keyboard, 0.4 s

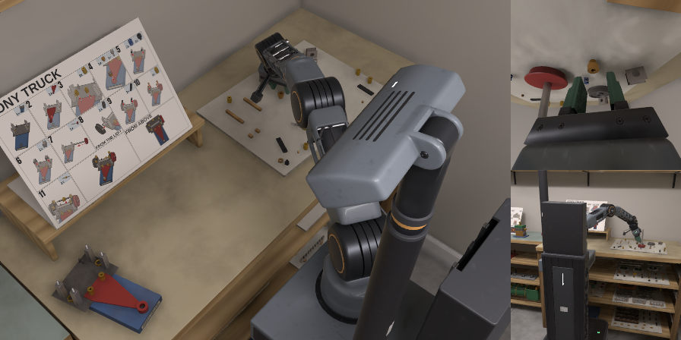R 77 1133 1297, 18 92 35, -89 0 45, 34. Base. Camera 1186, 0 76 65, 100 0 0

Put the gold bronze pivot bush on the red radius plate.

> d1 f13
